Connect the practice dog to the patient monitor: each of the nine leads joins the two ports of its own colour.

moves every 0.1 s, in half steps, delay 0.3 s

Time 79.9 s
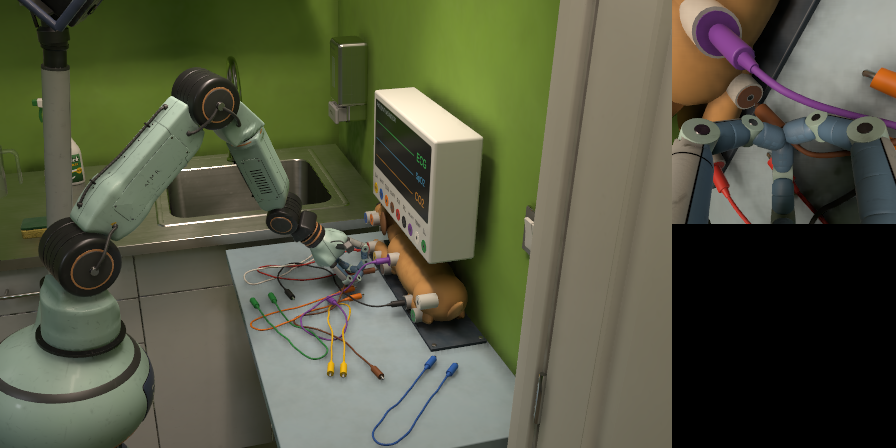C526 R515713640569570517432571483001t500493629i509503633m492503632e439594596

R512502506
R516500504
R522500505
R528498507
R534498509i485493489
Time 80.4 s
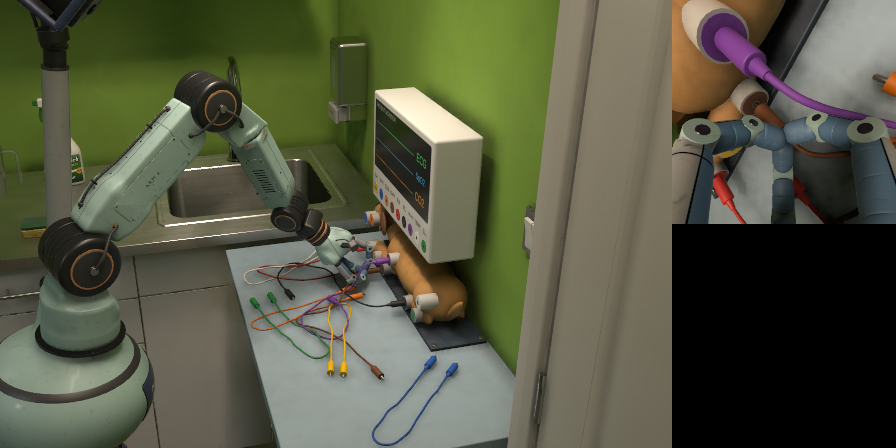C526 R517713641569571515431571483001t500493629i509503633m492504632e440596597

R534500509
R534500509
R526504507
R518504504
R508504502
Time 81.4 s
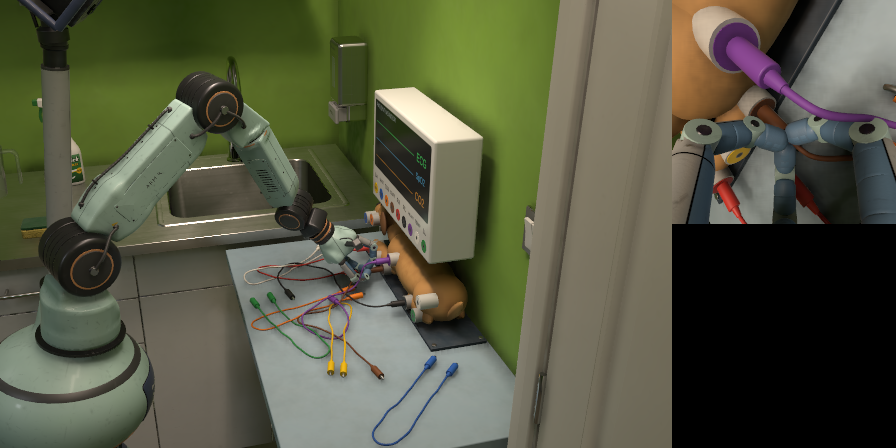C526 R520713642569571515431571484001t500494629i509504633m492505632e440596597

R502502500t500500499i490496492m508495493
R500502500t500492502i500502497m498501498
R498502498t500487504i508506499m491505500
R494500498t500487504i509508500m490507501
R488496498t500489504i509507502
R478486495t500496501i507505502m496502501
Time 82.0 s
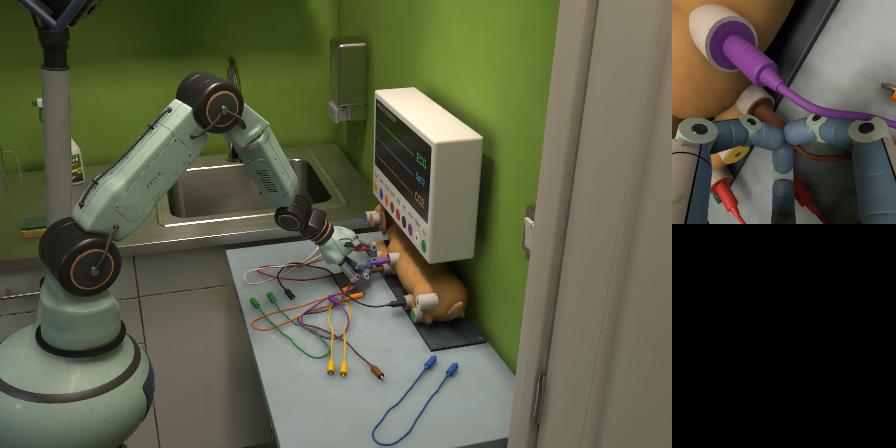C526 R519713641569571515431571484004t500490629i510504631m491504631e440596597

R470472491
R466450489t500501499i500499500
R464436493t500501500i498498500
R458440501500502504500
R452458511498502510500i498499500
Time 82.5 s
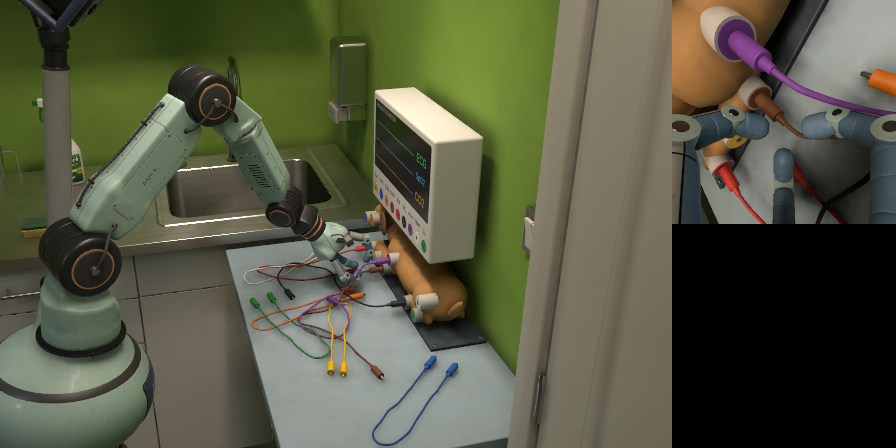C526 R514708640569571515431571484028t500478633i521512633m482510633e437593596

R441498523496502516500
R439536527496502518500
R455546521498502514500
R474538511498500510500
R488520504
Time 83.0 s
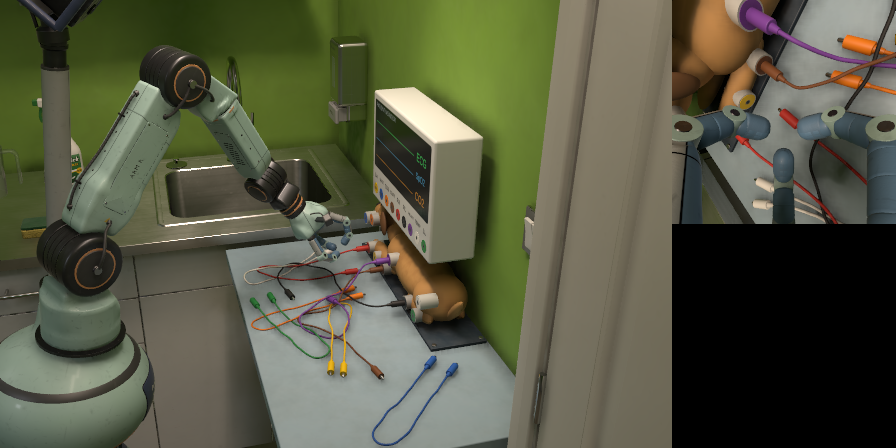C526 R500700643563576513426565483025t500479633i518510633m482510633e426583591

R496506502500500502500
hold
R500500500
R502502500
R510504502500498500500
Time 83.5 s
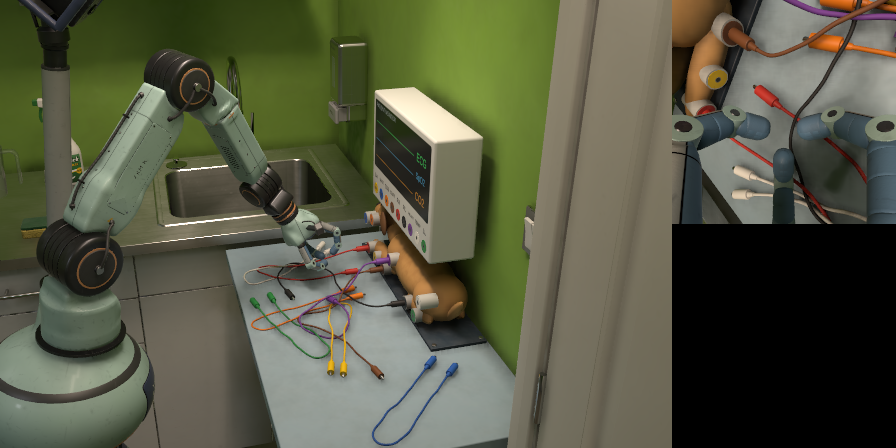C526 R494706645559580512422560483025t500479633i518510633m482510633e427585596

R520506508500496500500
R532512513500494500500
R542520515500492500500
R540532515500492500500
R532536513
R520536506
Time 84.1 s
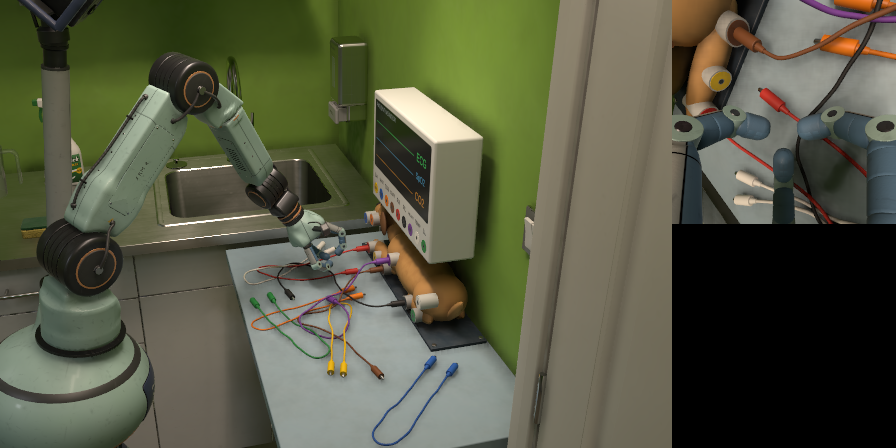C526 R499708647558580514422560481025t500479633i518510633m482510633e430588597

R510530504t500505500i495497500m505498500
R504522502
R502512500t500505500i495497500m505498500
Rt500504500i495498500m505499500
R500508500t500501500i495499500
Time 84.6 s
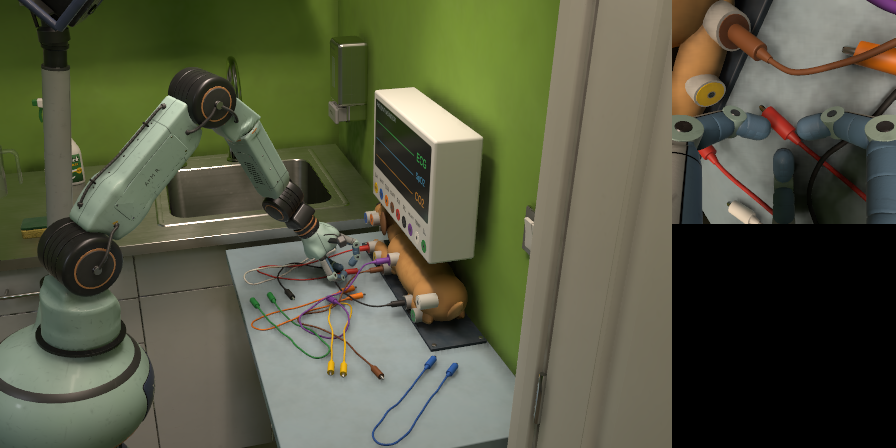C526 R506717649558580516423560478023t500480633i517510633m483509633e436596601

Rt500499500i499501500m505499501
R500510500m504499500
Rt500502499i497500498m502501499
R500508500500500500500t500504498i494499497m504500497
R500506500t500505498i493499497
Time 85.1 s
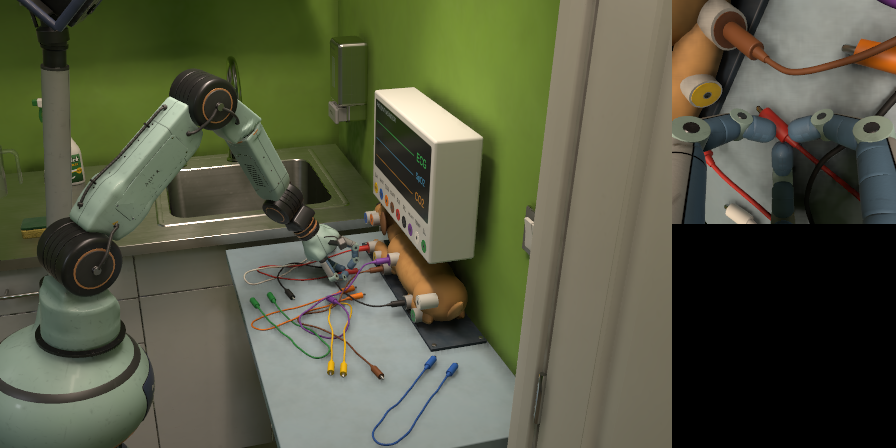C526 R506718649558580516423560478012t500484633i512505633m489505632e437596601

R498502500
R496492500
R494480498
R490466498i495498498m504499498
R488462498t500501500
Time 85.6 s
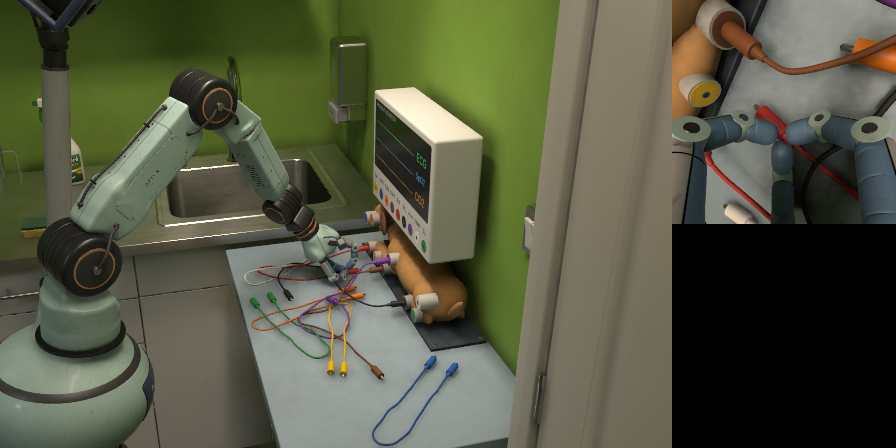C526 R506718649558580516423560478008t500486631i510505632m490504632e437596601

R490470498
R494480498m505498497
Rt500502500
Ri495498497
hold
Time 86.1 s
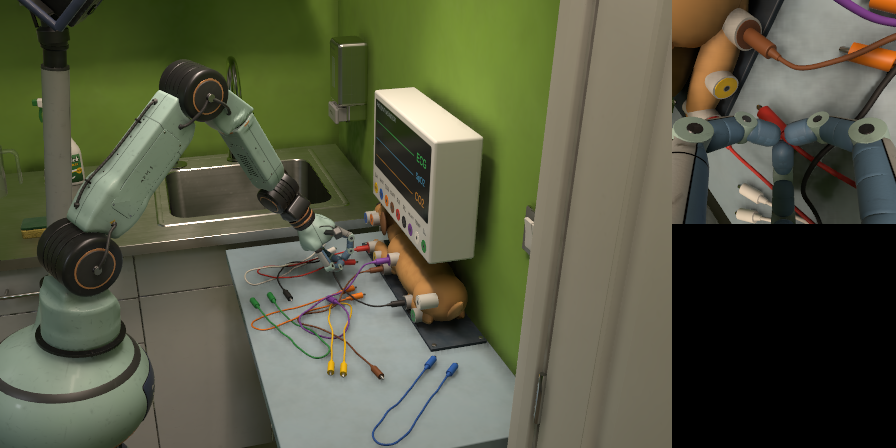C526 R503710649558580516423560478006t500488631i509504632m490505632e433590598

R500500500
R500496500t500503499i493497496m507497496
R500484500t500506496i489495492m511495492
R502468496500500498500t500508495i487493489m514493490
R504442482498498494500t500507496i486493489m514493489
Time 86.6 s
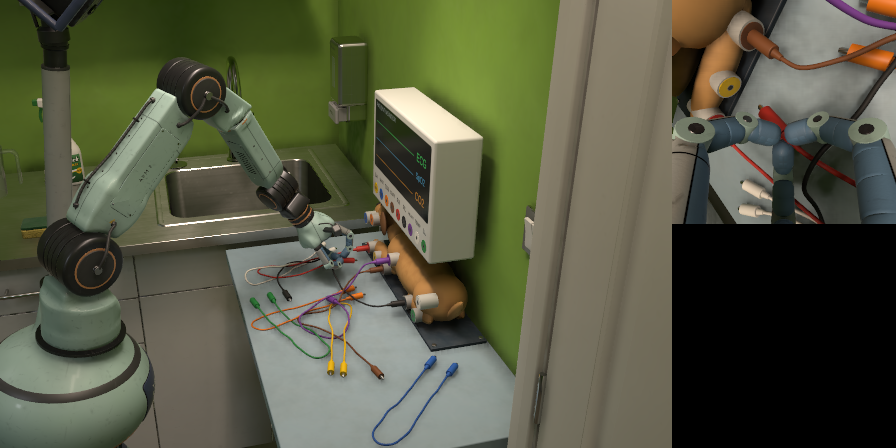C526 R503709648558580516423560478006t500488631i509504633m490505632e432590597

R509418466496498492500
R513404446492498490500m514494489
R518402428488498486500
R520402420486500484500i485493488
R522406420486500484500
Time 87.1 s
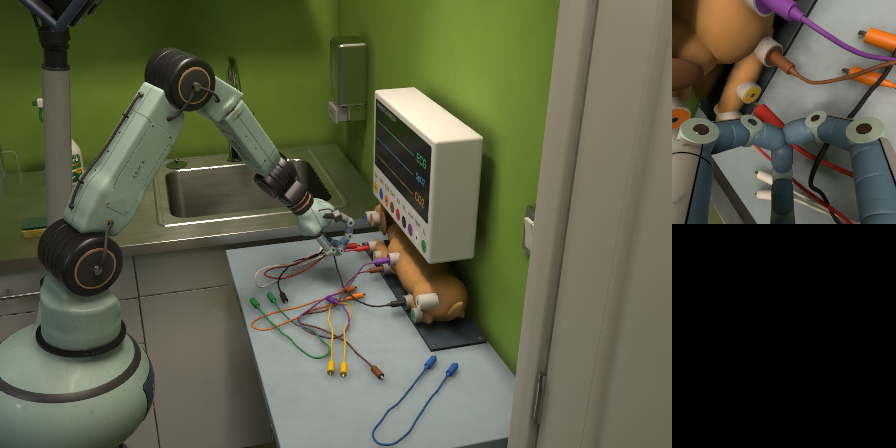C526 R504696645561578516426563477001t500493629i509503633m491503632e427583591

R526424433488502486500
R531444451490502490500
R541476477492502494500
R546500495
R538510505498500498500
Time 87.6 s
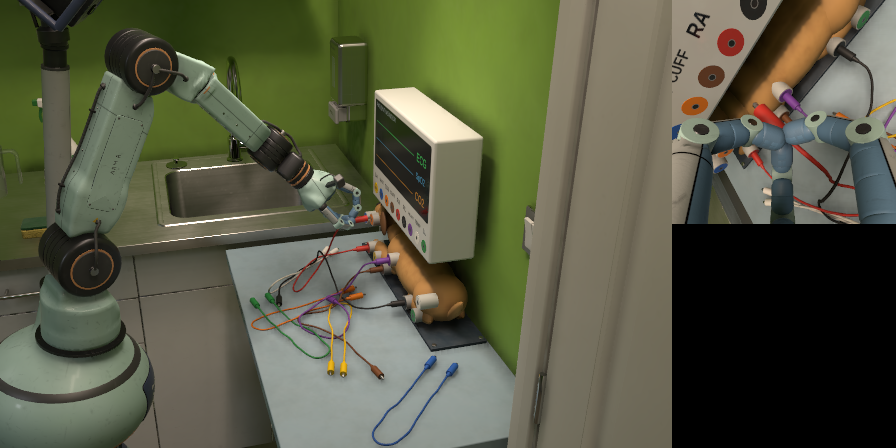C526 R510671624571570508435570469001t500493629i508503633m491503633e415571575

R526510507
R512506504
hold
hold
R506496500500502502500
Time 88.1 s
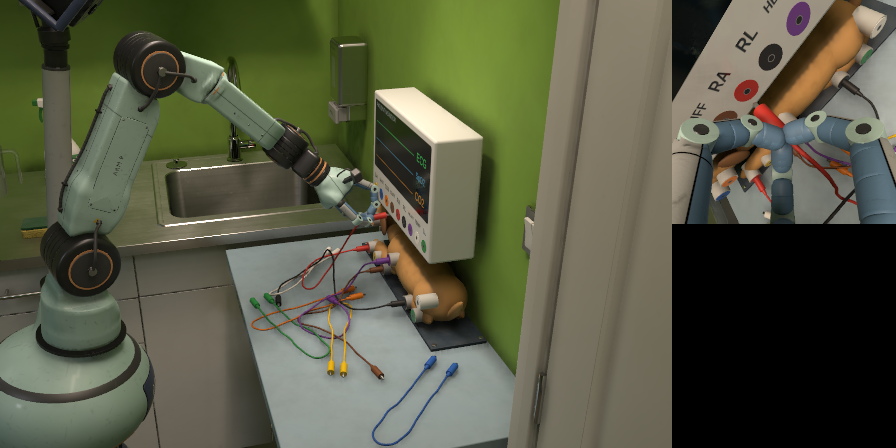C526 R520669622573568505437570467001t500493629i508503633m491503633e419573576

R512492500500504504500
R512496502498504506500
R512500504
R512504506
R512506504
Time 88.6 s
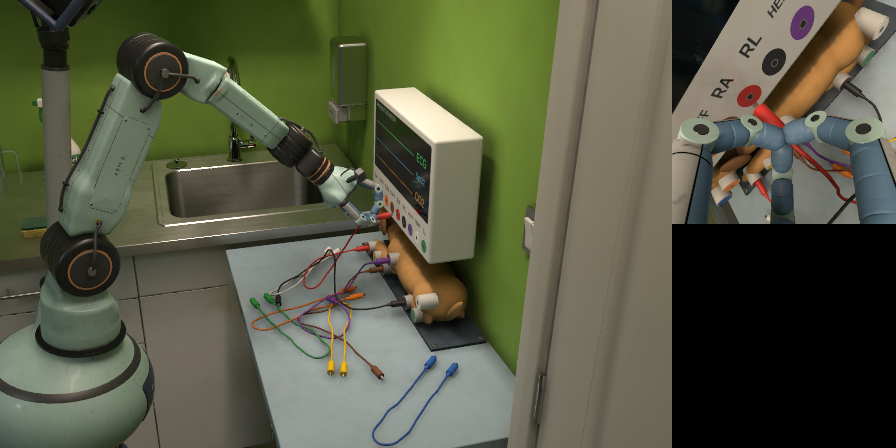C526 R522669622572569504436569468001t500493629i508503633m491503633e420574577

R510502504
R512498504
R518498504m515493489
R524500507
R530500509
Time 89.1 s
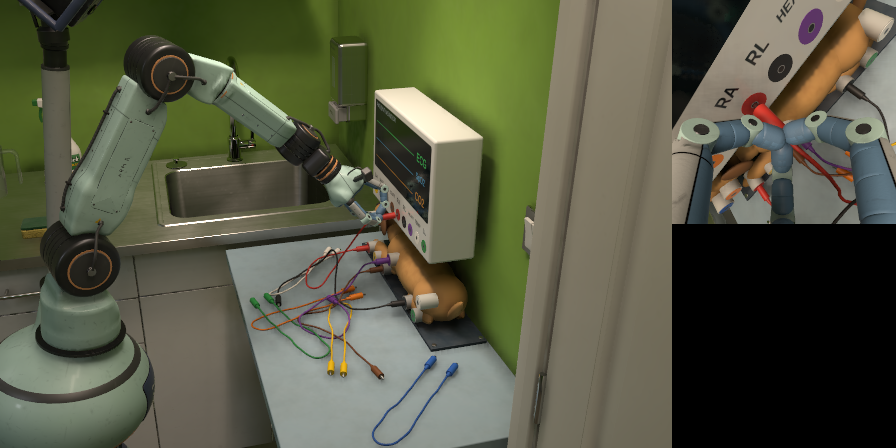C526 R525669623571570503434568468001t500493629i508503633m491503633e423576578

R532500507t500505498i485492489
R534504509
R534504509
R526506505
R516506502
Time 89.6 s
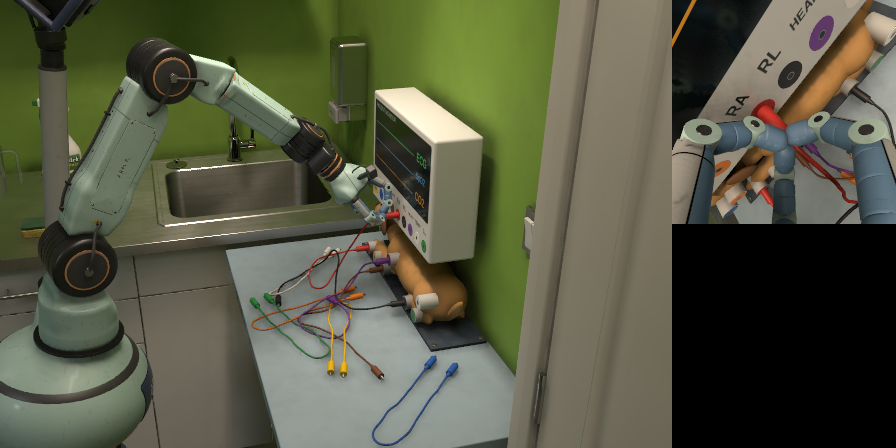C526 R527668624571570503434568468001t500495628i509506632m491506632e425577579

R508506500
R502506500
R504504500
R506504500
hold
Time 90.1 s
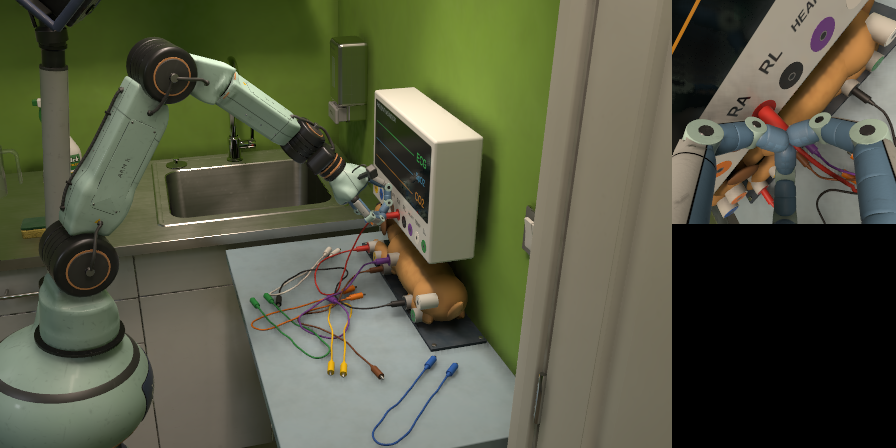C526 R527668624571570503434568468001t500495629i509506632m491506632e424576579

hold
R506502500t500503498i487493490m513493490
R504502500t500496501i495498495m505498495
R502502500t500489503i506504499m495504499
R498502498t500486504i509506500m491506500
R494500498t500487504i510507501m490507501
R490498498i506504501m494504501
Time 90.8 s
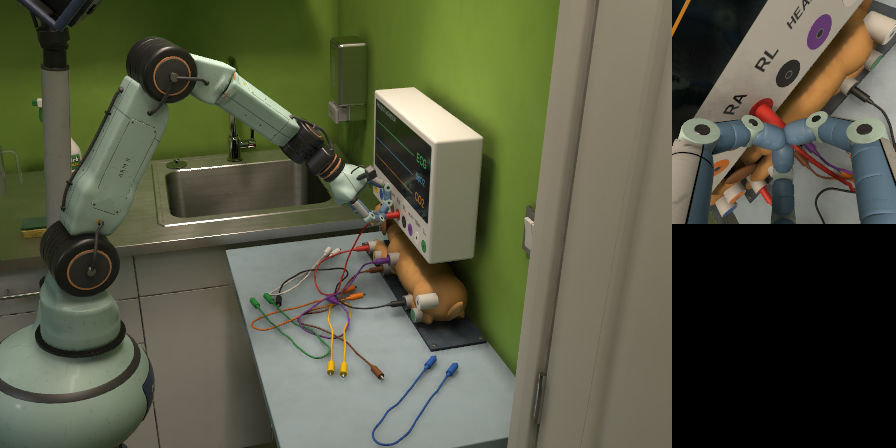C526 R527669624571570503434568468002t500492629i509504632m491504632e424576579

R480488496t500498500
R472478491500502502500t500501500
R466466489502506502500
R464464487504512506500t500501500
R472474485508524512500
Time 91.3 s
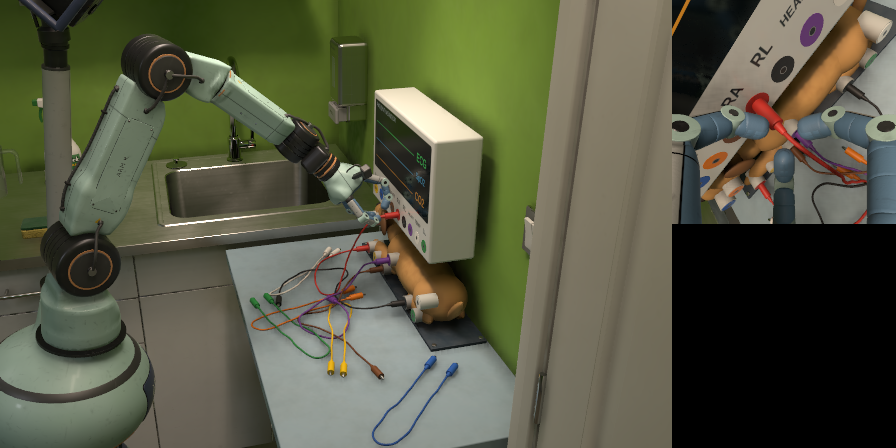C526 R523667623571570503434568468026t500478633i518510633m482511633e421575577

R480490486512536518500
R486506488515544524500
R490516488517550526500
R492518486517552528500
R492518486517554528500
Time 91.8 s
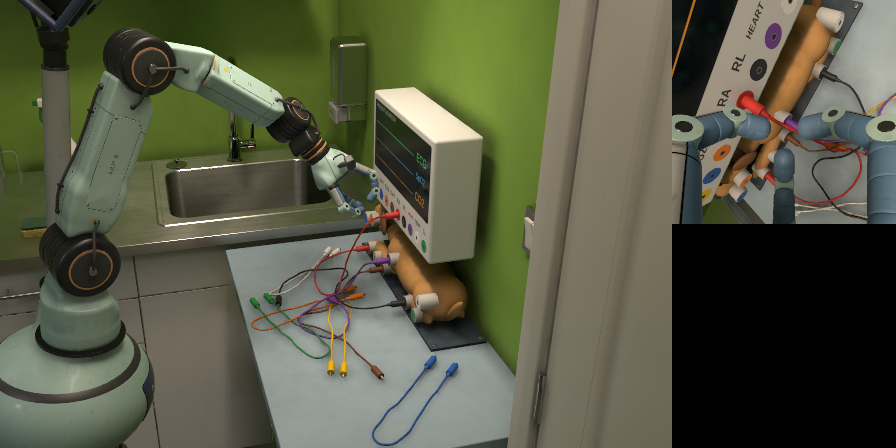C526 R516661619563578494422562489026t500479633i518510633m482511633e415571574

R492518486517552528500
R492518486517552528500
R492518486517554526500
R492520486517552526500
R492524484517552528500
